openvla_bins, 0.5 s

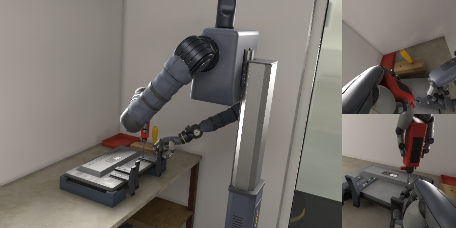R -58 208 1770, -46 86 -24, -88 -39 29, 9, tips 19 28 107, 18 60 109, 6 45 64, -10 42 56, -22 41 51. L -127 75 1776, -5 96 27, 5 27 -96, 36, tips 16 -22 124, 21 -73 125, 4 -73 125, -13 -69 122, -28 -69 109. Base. Camera 794, 7 -96 -27

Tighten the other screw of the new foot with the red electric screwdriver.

128 128 128 128 128 128 42 128 128 128 128 130 128 128 127 134 128 127 132 128 127 132 128 124 127 131 82 115 56 129 129 129 128 127 128 129 129 127 128 130 127 128 128 128 128 128 128
